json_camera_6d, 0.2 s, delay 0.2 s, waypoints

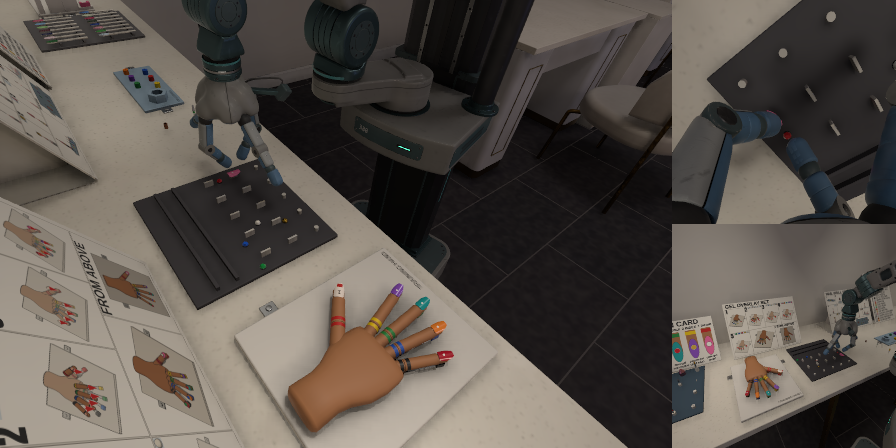R -197 -131 729, -8 71 70, -67 48 -56, 15, tips 0 -17 157, 124 0 138, 0 17 157, -124 0 138. Base. Camera 510, 9 -71 -70
{"arm": {"position": [-0.197, -0.131, 0.729], "rotation": [0.737, 0.520, -0.433, -0.671, 0.482, -0.563], "gripper": 0.015, "thumb": [0.000, -0.017, 0.157], "index": [0.124, 0.000, 0.138], "middle": [0.000, 0.017, 0.157], "ring": [-0.124, 0.000, 0.138]}, "base": [0.000, 0.000, 0.000]}

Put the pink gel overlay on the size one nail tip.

{"arm": {"position": [-0.204, -0.142, 0.738], "rotation": [0.617, 0.590, -0.521, -0.783, 0.389, -0.486], "gripper": 0.015, "thumb": [0.000, -0.016, 0.158], "index": [0.124, 0.000, 0.138], "middle": [0.000, 0.016, 0.158], "ring": [-0.124, 0.000, 0.138]}, "base": [0.000, 0.000, 0.001]}
